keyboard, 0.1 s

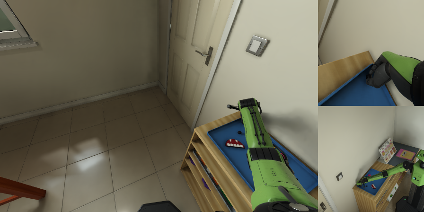R 543 619 469, 21 96 -20, 68 0 73, 5, tips 15 33 124, 15 62 126, 7 44 72, -10 40 63. Base. Head -7 46. Camera 638, 0 72 70, 100 0 0

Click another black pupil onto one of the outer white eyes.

> r2 x5
